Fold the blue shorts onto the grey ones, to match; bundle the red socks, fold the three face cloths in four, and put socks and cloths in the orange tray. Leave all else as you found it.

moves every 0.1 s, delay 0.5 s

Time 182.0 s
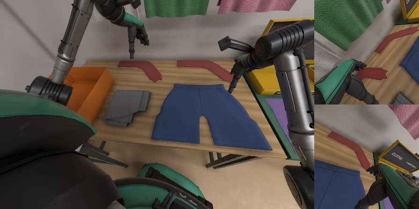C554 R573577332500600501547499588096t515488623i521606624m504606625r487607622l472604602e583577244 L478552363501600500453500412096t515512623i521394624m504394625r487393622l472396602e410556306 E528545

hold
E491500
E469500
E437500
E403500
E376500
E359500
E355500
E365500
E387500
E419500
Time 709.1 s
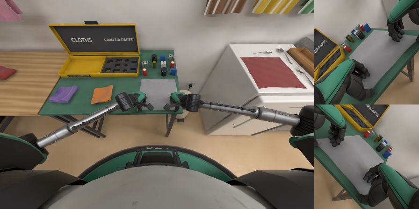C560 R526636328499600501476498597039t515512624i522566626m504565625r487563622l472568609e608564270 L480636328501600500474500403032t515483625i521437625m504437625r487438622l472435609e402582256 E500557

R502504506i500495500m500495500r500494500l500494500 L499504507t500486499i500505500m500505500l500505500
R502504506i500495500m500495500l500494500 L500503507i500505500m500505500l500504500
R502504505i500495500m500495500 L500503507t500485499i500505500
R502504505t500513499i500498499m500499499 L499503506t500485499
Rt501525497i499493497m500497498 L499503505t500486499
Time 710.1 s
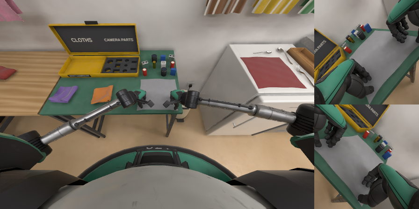C560 R526636332499600501476499597024t515513625i521551624m504552624r487551622l473553610e607564272 L480636332501600500474500403012t515476626i521450626m504449625r487449621l472447609e403582258 E500557

Rt503517493i499490496 L500501502t501488497i500502499m500502499
Rt503518493 Lt501494498
hold
Rt503513495i499494497m501500500
R500500500t502504499i500499499m501502501
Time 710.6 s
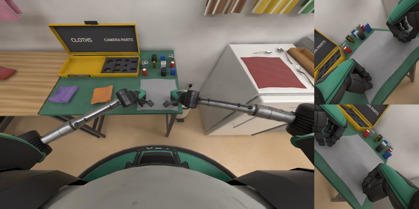C560 R526637332499600501476499597000t514538621i520545623m504545622r487551622l473553610e607564271 L480636331501600499474500403000t515462625i521450625m504449625r487449621l472447609e403582258 E500557

R500497500t501496501i500504501m500504502 L500497500
R500494500t500494502i500504502 L500494500
R500492500t500494501i500503501 L500492500
R500492500t501502499i500498499m500499500 L500493500
Rt500502501i500501500m500502501 L500496500
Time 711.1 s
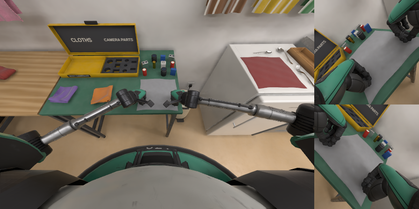C560 R527636332499600501476499597000t514538622i521545624m504546623r487551622l473553610e607564271 L480636331501600500474500403000t515460624i521449625m504451625r487449621l472447609e403583258 E500557

R499498500t500501501
Rt500501502m500502501
Rt500504500
Rt500505500i500504501
Rt500505500i500505501m500502500r500502500l500502500
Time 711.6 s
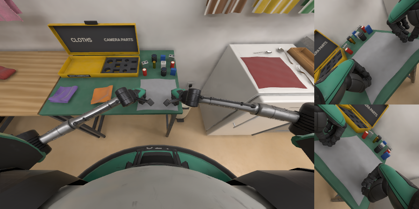C560 R527633332499600501476499597000t515534623i521545624m504548624r487551622l473553610e608563271 L480633331501600500474500403000t515460624i521449625m504451625r487449621l472447609e403582258 E500557

R500500499t501498501i501512502m500509500r500508500l500507500 L500500499t500499499i500499500m500497500r500497501l500497501
Rt501492500i501517501m500513500r501509499l500511500 L499500498t500510501i501487502m500486502r500490501l498489502
R500500498t501486500i501521500m500517500r500514500l499517500 L499500498t500522500i501479501m500478501r500480501l499480501
R500500497t500483500i500519500m500517500r500515500l500515500 L499500498t500524500i499479500m500476500r500477500l500481500
R501500496t500485500i500517499m500515500r500518500l499516500 L499500497i499483498r501484499l501486499
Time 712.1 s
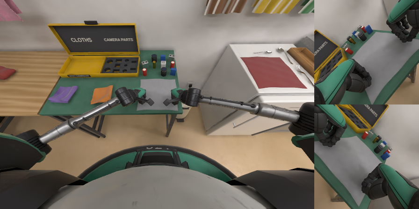C560 R527633332499600501476499597000t514537624i521548625m504551625r487551622l473553609e608563271 L480633331501600500474500403000t515460624i521449625m504451625r487449621l472447609e403582258 E500557

R501500496m500510500r500512500l501511500 L499500496i499490499m500491500r501490499l501491499
R500500496r500508500 L499499496501500500500l501494499
R500500496 L499499496r500497500
R500500496501500500500 L499500496
R501500496 L499501496500499500500
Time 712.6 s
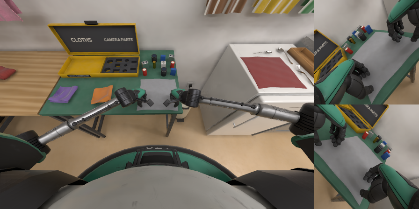C560 R527633330499600501476499597038t515520625i521573626m504573625r488571622l472573610e608563270 L479633330501600500474500403041t515482624i521427626m504425625r487426622l471425610e402582257 E500557

R501500496 L499501496
R500500496 L498500496
R500500496500501500500 L498500496
R500500497 L499500497501500500500
R500500497 L500500497
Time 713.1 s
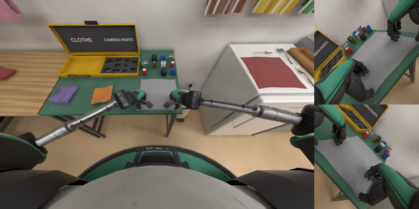C560 R527633329499600502476498597048t515515625i522578625m504578625r488579622l473580610e609563269 L479633328501600501475501403048t515485624i521422625m504422626r488421621l472420609e401582256 E500557

L499500497
R500500498 L499500498
hold
hold
hold
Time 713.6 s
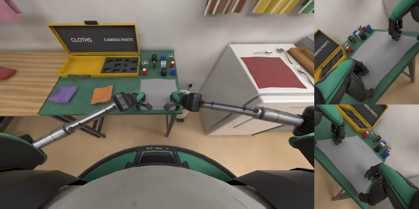C560 R527633327499600502477498597048t515515625i522578625m504578625r488579622l473580610e609563268 L478633327501600502475502403048t515485624i521422625m504422626r488421621l472420609e400581254 E500557

R500500500 L500501500
R500502500 L500503500500500501500
R500504500 L500504500
R500504500 L500504500
R500504500 L500504500
R500504500 L500504500
R500504500 L500504500
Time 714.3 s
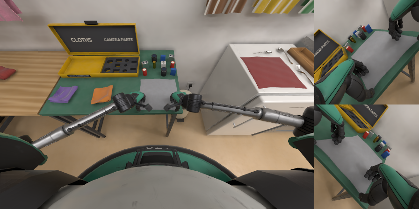C560 R527634326499600502477498597048t515515625i522578625m504578625r488579622l473580610e609563268 L478634326501600502475502403048t515485624i521422625m504422626r488421621l472420609e400581254 E500557

R500504500 L500504500
R500500500 L500500500
hold
hold
hold
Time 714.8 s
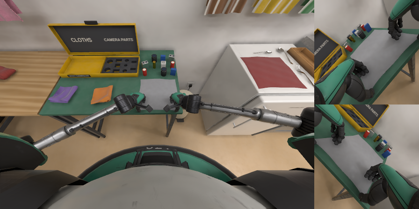C560 R527636326499600502477498597048t515515625i522578625m504578625r488579622l473580610e609564268 L478636326500600502475502403048t515485624i521422625m504422626r488421621l472420609e400582254 E500557

hold
Lt501499501
hold
R501501500 L500501500
R501502500t500500499 L500503500
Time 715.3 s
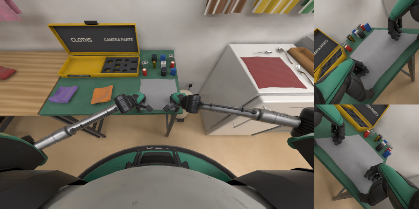C560 R527636326499600502477498597048t515515625i522578625m504578625r488579622l473580610e609564268 L478636326500600502475502403048t515485624i521422625m504422626r488421621l472420609e400582254 E500557

R500503500
R500503500 L500504499t501499500
R500503500
R500503500500499500500t499501500
R500504500t499501501i499501500
Lt501500500
Lt501500499
R501504500
Rt500501500
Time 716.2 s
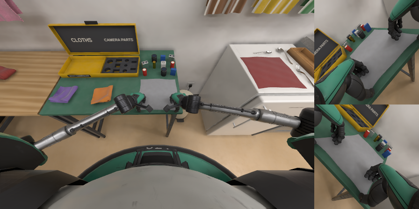C560 R527636327499600502476498597048t515515624i521578625m504578625r488579622l473580610e609565268 L478636326500600501475501403047t515484625i521422625m504422626r488421621l472420609e401582254 E500557

hold
Rt500503500i500497500m500497500r500497500l500499500 Lt501497501i500503500m500503500r500503500l500502500
Rt500509500i500492500m500492500r500492500l500494500 L500503500501500500500t501492501i500509500m500509500r500508500l500508500
R501504500501500500500t500502500i500498500m500498500r500494500l500495500 L500504500t501496500i500502499m500502499r500506500l500506500
R501503501t501513498i500495499m500498499r500495500l500495500 L500505502501500500500t502483498i500507499m500504499r500506500l500506500
R500504503t502525495i500491498m500496499r500497500l500496500 L500504504t503472493i499511497m500505498r500504500l500504500
R499503505t502532492i500486497m500492498 L501504505t503468491i499514497m500508498
R499503506r500498500l500497500 L501503506t503473492i500511498m500507499r500503500
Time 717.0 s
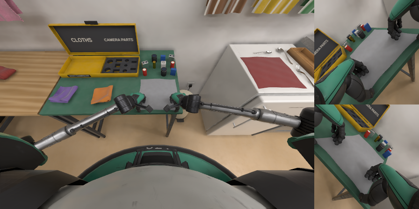C560 R527636327499600502476498597047t515515624i521577625m504577625r488578622l473580610e609564269 L478636326500600502475502403046t515484624i521423625m504423626r488422621l472421609e401582254 E500557

R499502505t502517494i500491498m500493499r500498500l500497500 L501501504t501488496i500508498m500506499l500501500
R500501503t501506498i500493499m500495500r500498500 L500501503t500497500i500505499m500504500
R500501503t498479507i500507503m500502502 L501502502t498520508i500490504m500496503
R499502503i500509503m500505503 L501502503m500494503
R499503502t498481506i500510503m500507503 L501503502t498519506m500492504
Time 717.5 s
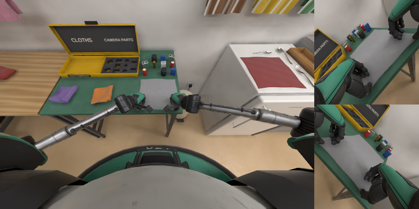C560 R527637327499600502476498597010t516540620i521563623m504568624r488570622l473572610e608565269 L478637327500600503475503403006t517457618i520438622m504433623r488431621l472429609e401583254 E500557

Rt499489503i501510503m500506503 Lt499513503i501491502m500494502
R501505500t499489503i501508502 L499506500t499513503i501492502m500496502
R501505500t499488503i501508502 Lt499514502i501492501
Rt499488503i500508502m499505502 Lt499515502i500493501
Rt499487502 Lt499516502
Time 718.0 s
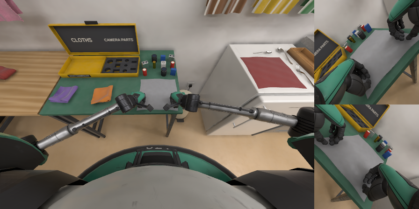C560 R526637330499600503476497597014t516535622i521562624m504565624r488568621l473570610e607565270 L479636329501600504475504403013t516464622i521438625m504434625r488432621l472430609e402583255 E500557

Rt499485502i500507501m499506502r500502500l500502499 L499506499t499517502i500494500m500495501r500498500l500498500
R501503499t499477501i500513500m500512501r500507500l500508499 L499503498t499524501i500489499m500488500r500492500l500493500
R501500499t499473500i500518499m500517500r500511500l500511500 L499501498t499531500i500483499m500483500r500488500l501489500
R501497499t499474499m500517499 L499497499t499536497i500486499m500478498r500486500l500484500
R500493499t499482498i500501499m500512498 L500494499t499532496i500491500m500488499r500486500l501489500
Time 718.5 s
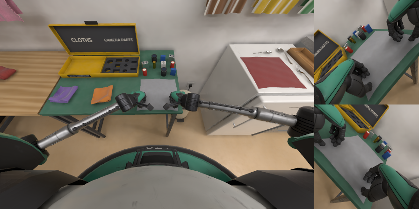C560 R526636330499600503476497597021t516531624i521568626m504568626r488568621l473570610e607565270 L479636330501600504475504403023t516469623i521431626m504432626r488432621l472430609e402583255 E500557

R499489500t500503500i500495500m500500499 L500490499t500509498i500497500m500495499
R500488500t500512501i500494500m500494500 L500488499t501491502m500502500l500498500
R500487500t501514501i500496500m500492500 L500487500t501484503l500497499
R501487500m500495500 L501485501t500488502
R502486500i500499500 L501482502
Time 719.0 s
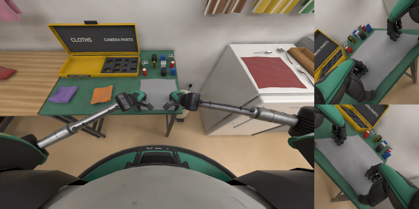C560 R526635329499600502476498597066t515504624i521585625m504585626r488578622l473580609e608564269 L479635329500600503475503403075t515503623i521413625m504412625r488419622l472415610e402582255 E500557

R504485500 L501479502
R506483501t500501500 L501475503499500500500t500499500
R508481501499501499500 L502472504499501500500
R510481501 L503470506499501500500
R512481501 L503470506499501500500
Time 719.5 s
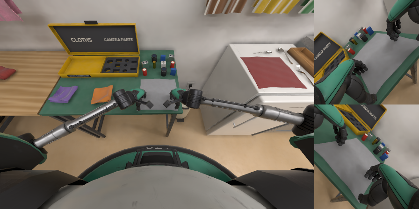C560 R527629329499600503476497597049t515514624i521578625m504579625r488579621l473581609e610562269 L479628329500600503475503403070t515496624i521411625m504412625r488412622l473410609e401581256 E500557

R514480502499500500500 L503471507499502500500
R516481501 L504472508499502500500e504493517
R516482501 L505476508e505493517
R515484502499500500500 L505482508499501500500
R515486502 L505491509499502500500
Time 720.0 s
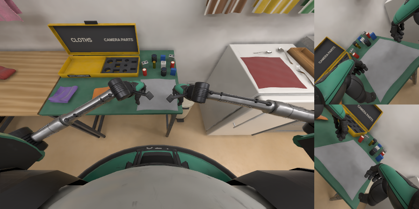C560 R531619329500600502477498597048t515515624i521578625m504579625r488579621l473581609e614557268 L480614331500600502474502403068t515495624i521411625m504412625r488412622l473409609e401579261 E500557

R515488503 L507499510
R516490503 L510509512500502500500
R517491504 L513516514500503500500
R517491504 L515523514500503500500
R516492504 L515526514501502500500
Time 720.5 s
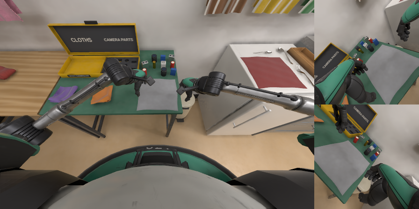C560 R539610330500600500477500597048t515515624i521578625m504579625r488579621l473581609e619550263 L482602335500600500471500404068t515495624i521411625m504412625r488412622l473409609e404576269 E500557

R512495503 L511526510501502500500
R508497502 L507524507
R505499501 L504521504
L502519502
R501500500 L502517501
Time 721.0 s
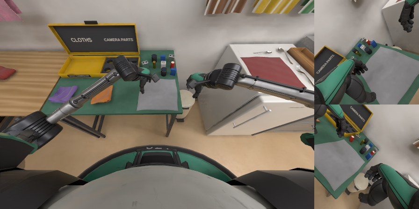C560 R547605332500600500477500597048t515515624i521578625m504579625r488579621l473581609e623544258 L488610342500600499467499406068t515495624i521411625m504412625r488412622l473409609e411579272 E500557

R501500500 L502517501
R502499500 L501516501
L500515501
L500514500500500500500
R500500500 L501513500
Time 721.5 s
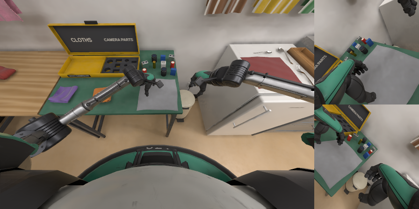C560 R551604333500600500477500597048t515515624i521578625m504579625r488579621l473581609e623543257 L491621345500600500466500406068t515495624i521411625m504412625r488412622l473409609e414582271 E500557

L500512500
L500511500
L500511500
L500509500
L500505500
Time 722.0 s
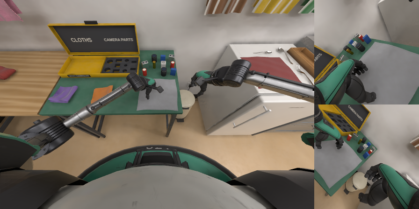C560 R551604333500600500477500597048t515515624i521578625m504579625r488579621l473581609e624543256 L492630345500600500466500406068t515495624i521411625m504412625r488412622l473409609e416584270 E500557

hold
hold
hold
L500500500
L500501500
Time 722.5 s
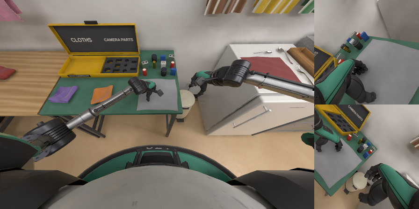C560 R551604333500600500477500597048t515515624i521578625m504579625r488579621l473581609e624543256 L492635345500600500466500406068t515495624i521411625m504412625r488412622l473409609e417585269 E500557

L500502500
L500502500
L501502500
L501503500
L500503499
L500500499m500499501
Lm500499501
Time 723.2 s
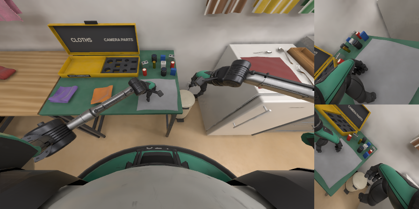C560 R551604333500600500477500597048t515515624i521578625m504579625r488579621l473581609e624543256 L492636346500600500466500406068t515495624i521411625m504412625r488412622l473409609e417585269 E500557

L500500500
hold
hold
hold
Lm500499500
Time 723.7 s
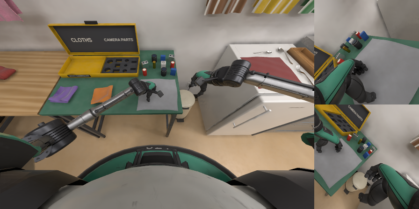C560 R551604333500600500477500597048t515515624i521578625m504579625r488579621l473581609e624543256 L492636346500600500466500406068t515495624i521411625m504412625r488412622l473409609e417585269 E500557

L500502499
L500503499
hold
L500503500m501499501
hold
hold
L500504499m501498501
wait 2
Lt500494500i500506500m500504500r500505500l500506501
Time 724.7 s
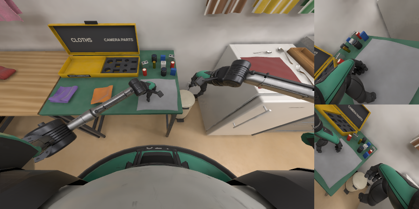C560 R551604333500600500477500597048t515515624i521578625m504579625r488579621l473581609e624543257 L492636346500600501466501406068t515495624i521411625m504412625r488412622l473409609e417585269 E500557

Lm500505500l500507501
Li500506500r500505500
Lt500494500i500506500r500505500l500504500
Lt500494500i500506500r500505500l500504500
L500503499t500494500r500505500
Lt500494500i500505500m500500501r500505500l500503500
L500504499t500494500i500505500r500505500l500503500
Lt500494500m500499500r500505500l500503500
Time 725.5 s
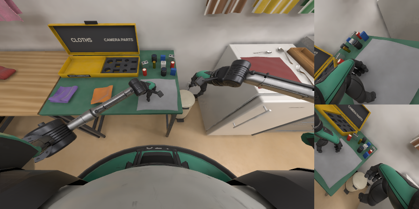C560 R551604333500600500477500597048t515515624i521578625m504579625r488579621l473581609e624543257 L492636346500600501466501406063t515493624i521418625m504413625r488417622l473417610e417585269 E500557

Lt500495500i500505500m500499500r500505500l500503500
Lt500495500r500505500l500503500
Lt500494500i500505500r500505500l500504500
Lr500505500
Lt500495500i500505500r500505500l500504500
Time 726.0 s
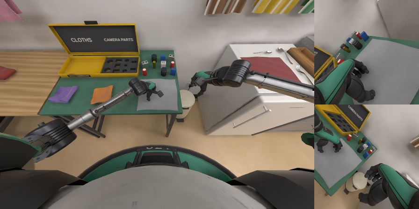C560 R551604333500600500477500597048t515515624i521578625m504579625r488579621l473581609e624543257 L493636346500600501466501406055t515488624i521424625m504414625r488425622l473422609e417585269 E500557

Lt500495500i500506500r500505500l500504500
L499504498t500495500r500505500l500504500
Lt500495500i500507500r500505500l500505500
Lt500495500r500505500l500505500
Lt500495500i500508499r500505500l500505500
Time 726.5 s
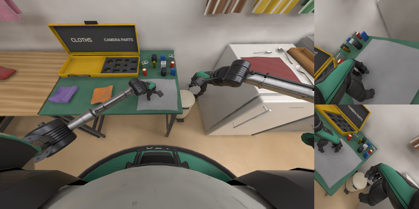C560 R551604333500600500477500597048t515515624i521578625m504579625r488579621l473581609e624543257 L493636346500600501466501406052t515485624i521424626m504413625r488433622l473427609e417585269 E500557

L499504498t500495500i500509499r500505500l500506500
Lt500495500r500505500l500506500
Lt500495500i500508499r500505500l500506500
Lt500495500i500507500r500505500l500506500
Lt500494500i500506500r500504500l500506500
